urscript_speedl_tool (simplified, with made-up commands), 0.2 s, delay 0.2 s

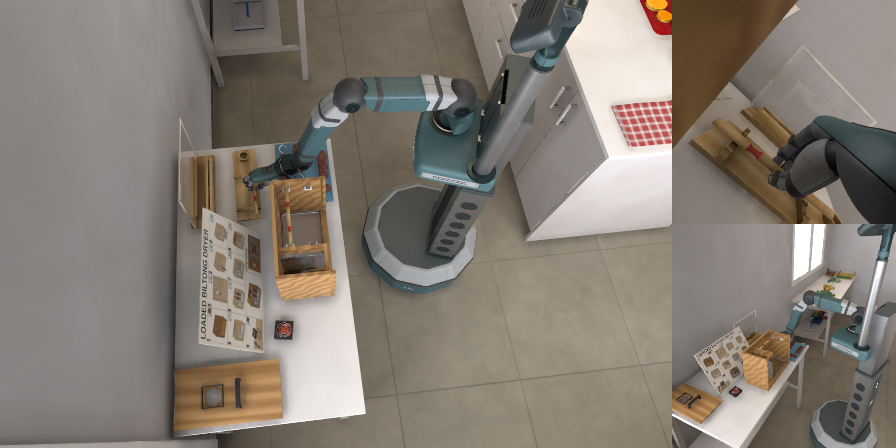R -286 1602 839, -42 91 -6, -90 -42 -13, 7, tips 15 35 124, 22 56 126, 5 57 125. Base. Camera 2426, 1 92 40, 100 -1 0

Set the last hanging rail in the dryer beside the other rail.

speedl(in_tool([-0.001, 0.016, -0.039, 0.00, 0.00, 0.00]), a=5)
rq_move(255)
set_thumb([0.000, 0.000, 0.000])
set_index([0.000, 0.000, 0.000])
set_middle([0.000, 0.000, 0.000])
set_base([0.000, 0.000, 0.00])
